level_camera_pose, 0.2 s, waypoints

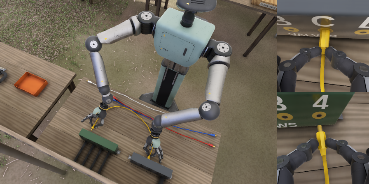R -240 1246 444, -43 71 -56, -88 -18 45, 9, tips 0 -16 144, 23 81 144, 0 11 146, -23 81 144. L 154 1251 250, -12 79 -60, -91 16 38, 1, tips 0 11 143, 23 -79 144, 0 -8 145, -23 -79 145. Base. Camera 2148, 5 86 50, 100 -6 0
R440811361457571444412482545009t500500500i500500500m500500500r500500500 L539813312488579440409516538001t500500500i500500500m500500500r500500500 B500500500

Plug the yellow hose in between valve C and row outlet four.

R439812360457571445413483546000t500512495m500481491r500498500 L539813312488579440409516538000t500460470m500553446
